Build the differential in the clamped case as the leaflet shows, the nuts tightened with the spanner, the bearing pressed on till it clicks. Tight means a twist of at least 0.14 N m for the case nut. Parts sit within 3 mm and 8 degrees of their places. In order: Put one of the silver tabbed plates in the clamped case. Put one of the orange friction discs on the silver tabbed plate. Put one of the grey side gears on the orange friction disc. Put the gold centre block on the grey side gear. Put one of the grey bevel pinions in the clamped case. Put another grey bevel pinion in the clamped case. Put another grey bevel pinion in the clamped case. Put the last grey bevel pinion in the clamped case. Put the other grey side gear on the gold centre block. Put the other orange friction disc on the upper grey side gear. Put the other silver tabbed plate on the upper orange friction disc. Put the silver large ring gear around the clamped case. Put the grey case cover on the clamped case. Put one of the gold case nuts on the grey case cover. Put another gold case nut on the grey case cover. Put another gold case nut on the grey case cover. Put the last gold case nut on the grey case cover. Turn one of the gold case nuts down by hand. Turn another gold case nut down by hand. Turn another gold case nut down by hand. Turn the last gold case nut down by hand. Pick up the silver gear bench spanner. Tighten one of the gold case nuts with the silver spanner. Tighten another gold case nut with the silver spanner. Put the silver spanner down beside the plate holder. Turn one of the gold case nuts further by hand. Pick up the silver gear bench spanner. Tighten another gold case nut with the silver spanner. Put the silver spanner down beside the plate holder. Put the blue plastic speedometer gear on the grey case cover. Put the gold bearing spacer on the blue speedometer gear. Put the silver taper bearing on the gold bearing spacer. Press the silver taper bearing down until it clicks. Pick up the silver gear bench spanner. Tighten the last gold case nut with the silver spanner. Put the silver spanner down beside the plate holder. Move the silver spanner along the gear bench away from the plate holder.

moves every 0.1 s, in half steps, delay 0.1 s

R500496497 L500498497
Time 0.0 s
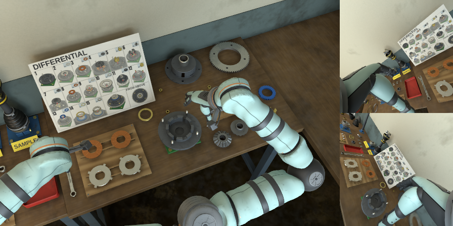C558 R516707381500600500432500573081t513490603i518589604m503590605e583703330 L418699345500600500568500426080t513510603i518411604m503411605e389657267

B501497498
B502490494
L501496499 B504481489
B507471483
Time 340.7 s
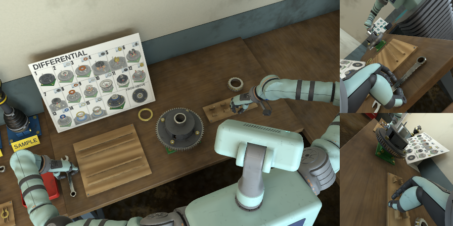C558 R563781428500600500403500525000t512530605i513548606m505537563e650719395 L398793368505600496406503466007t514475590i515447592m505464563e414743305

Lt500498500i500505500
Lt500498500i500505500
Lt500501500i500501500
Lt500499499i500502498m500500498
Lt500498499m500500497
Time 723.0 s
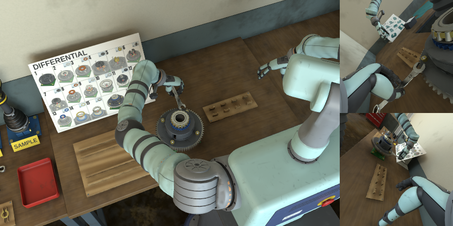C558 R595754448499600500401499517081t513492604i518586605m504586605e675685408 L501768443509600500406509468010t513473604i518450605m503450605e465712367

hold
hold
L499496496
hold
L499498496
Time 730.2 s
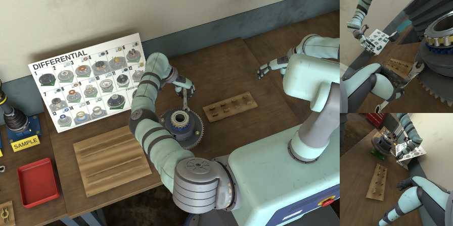C558 R595754448499600500401499517081t513492604i518586605m504586605e675685408 L510769439505600494400505501009t512473604i517451605m503450605e475710375

L497496503
L497496505
L498496507t501493498
L498496510
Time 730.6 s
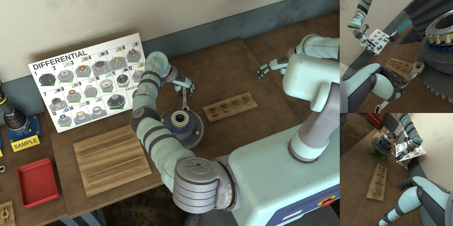C558 R595754448499600500401499517081t513492604i518586605m504586605e675685408 L510769441505600493400505501009t512473604i517451605m503450605e477710377

L495496512
L495496512
L495496512
L495494510
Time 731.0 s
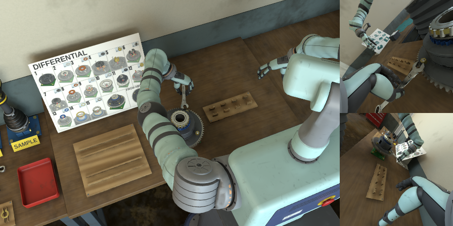C558 R595754448499600500401499517081t513492604i518586605m504586605e675685408 L509769445505600493400505501009t512473604i517451605m503450605e484707380

L497494505
L499496501
hold
L499496496m500503498
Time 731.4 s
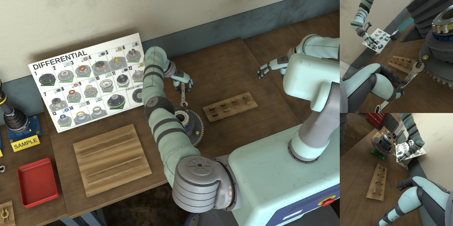C558 R595754448499600500401499517081t513492604i518586605m504586605e675685408 L509769446505600493400505501009t512473604i517451605m503450605e487706382

hold
hold
hold
hold
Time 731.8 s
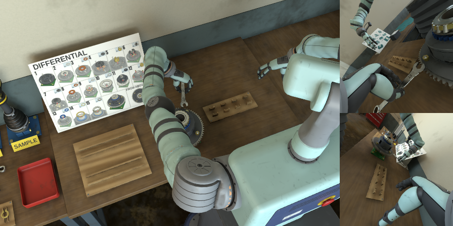C558 R595754448499600500401499517081t513492604i518586605m504586605e675685408 L509769446505600494400505501009t512473604i517451605m503450604e487706383

L499494493
hold
hold
hold
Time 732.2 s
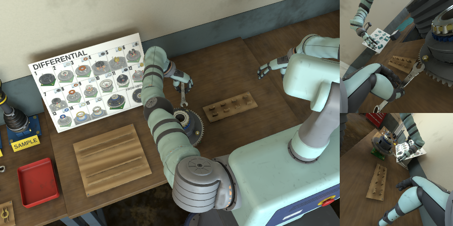C558 R595754448499600500401499517081t513492604i518586605m504586605e675685408 L509768446505600494400505501009t512473604i517451605m503450604e486706382

L507494493501500499500
L516492491503502497500
L529490490504504499500
L539488487504508499500
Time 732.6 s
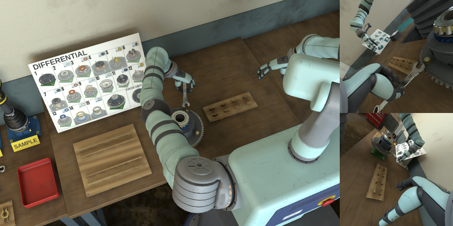C558 R595754448499600500401499517081t513492604i518586605m504586605e675685408 L512768445505600495400506502009t512473604i517451605m503450604e484708380

L545490478504512496500e490506495
L547490471504514496500
L545492463501518499500
L545494454500522500500
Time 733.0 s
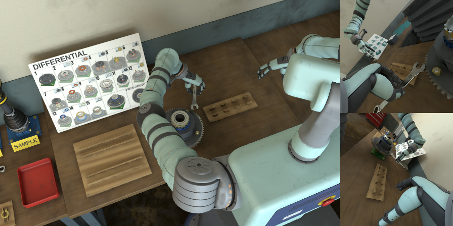C558 R595754448499600500401499517081t513492604i518586605m504586605e675685408 L523766440506600497401507514009t512473604i517451605m503450604e480710378

L544496450499524499500
L541496450500526497500
L535498455500526497500
L528498462500526500500
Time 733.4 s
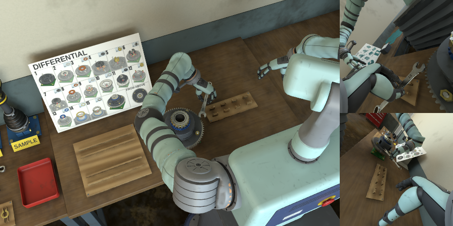C558 R595754448499600500401499517081t513492604i518586605m504586605e675685408 L532766430506600496406507532009t512473604i517451605m503450604e479712376

L522496467500528500500
L517496471500528500500
L517498471500528500500
L517498471499526499500
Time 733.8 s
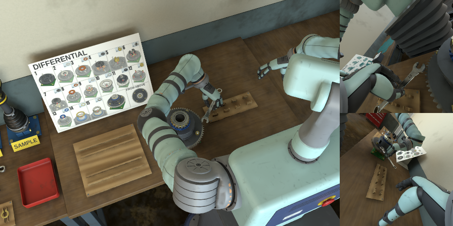C558 R595754448499600500401499517081t513492604i518586605m504586605e675685408 L536767424505600495414507551009t512473604i517451605m503450604e482713377

L516496473500526500500
L517496471500526500500t502493498
L517498471500528500500
L519498473500528500500
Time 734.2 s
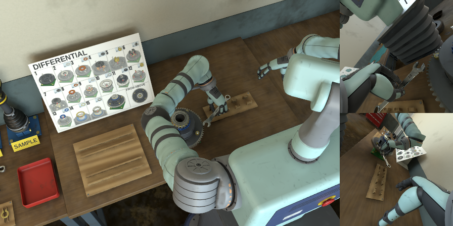C558 R595754448499600500401499517081t513492604i518586605m504586605e675685408 L540767418504600494427507568009t513473604i517451605m503450604e485713378

L519498473500526500500
L516496473500526500500
L513496472500526500500
L510498475499526501500
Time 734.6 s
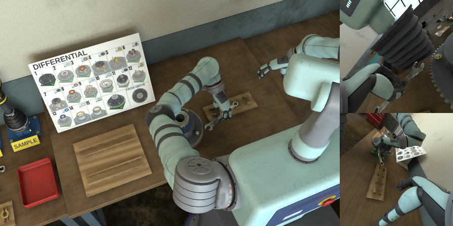C558 R595754448499600500401499517081t513492604i518586605m504586605e675685408 L544767412503600494442507581009t513473604i517451605m503451604e488713379

L506498476499526501500
L503498479500526500500
L501498480500528500500
L500496479499528499500
